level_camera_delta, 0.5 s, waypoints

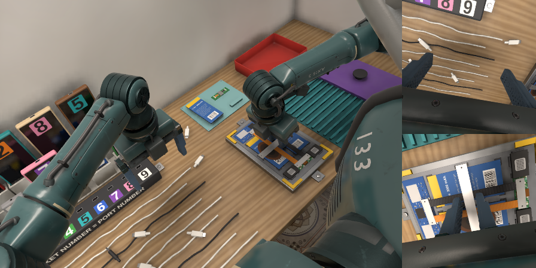R 91 627 486, 19 97 16, 64 0 -77, 23. L -174 526 369, 0 100 0, 77 0 64, 110. Base. Camera 655, -12 76 64, 99 16 0

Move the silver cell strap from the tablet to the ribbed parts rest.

R500493500500500500477 L500500500
